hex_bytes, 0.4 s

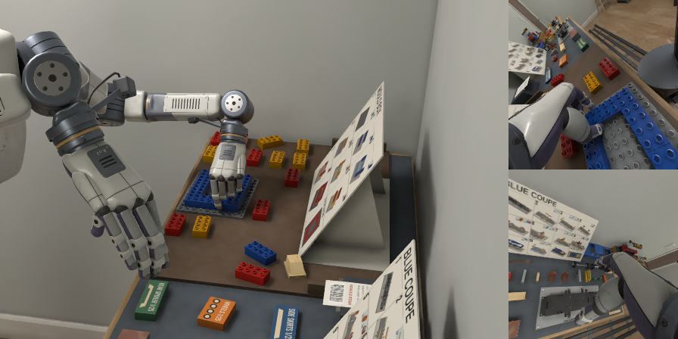R -150 518 796, 0 100 0, 77 0 -63, 96, tips 15 -12 123, 21 106 124, 4 106 125, -13 107 122, -28 104 102. L -56 847 1496, 2 100 -1, 20 1 98, 14, tips 15 -26 124, 15 -65 125, 6 -45 63, -10 -43 56, -22 -41 51. Base. Camera 1742, 1 45 89, 100 -2 0

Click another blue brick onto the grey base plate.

8008008008008008000008008008008008008008008008008008008008008008008058048658027F57FDFEC800800800800800800800800800800800800800800800800800800
